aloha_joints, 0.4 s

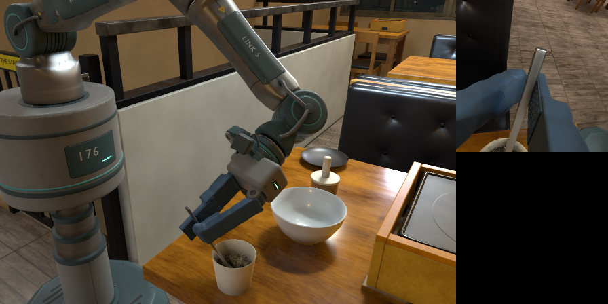R joints -2 66 67 -55 81 -44, 656 -183 141, -26 -82 -52, -95 30 0, 8. Torso joints 195. Camera 948 -516 467, -52 75 -41, 82 57 0
[-0.029, 1.149, 1.177, -0.959, 1.418, -0.760, 0.09, 0.195]

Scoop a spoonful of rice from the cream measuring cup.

[-0.020, 1.139, 1.189, -0.940, 1.386, -0.768, 0.00, 0.195]
